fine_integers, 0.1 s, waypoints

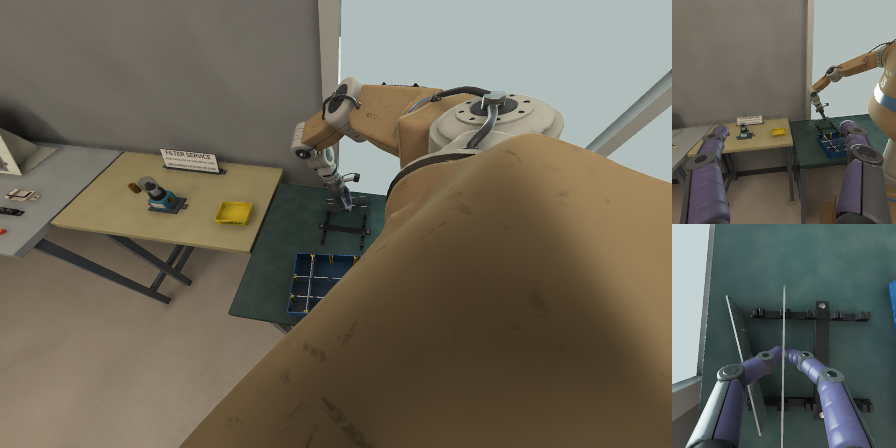R 284 -525 62, -39 -16 -91, -39 92 0, 0, tips 0 -7 145, 0 5 146. L 344 357 503, 33 -94 -7, -94 -33 -3, 126, tips 0 75 146, 0 -74 147. Base. Head -58 56. Camera 53 -59 710, 30 -48 -83, -85 -53 0
28448,-52549,6213,5392,-26595,1182,0,0,-716,14497,0,516,14578,34351,35694,50333,15039,-10992,14348,12610,0,7457,14601,0,-7410,14652,0,0,0,-10107,9749

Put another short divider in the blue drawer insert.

28448,-52549,10213,5408,-26588,1180,0,0,1335,13261,0,-2611,12551,34323,35690,50336,15038,-11004,14356,12610,0,7458,14601,0,-7410,14652,33,9,2,-10081,9736
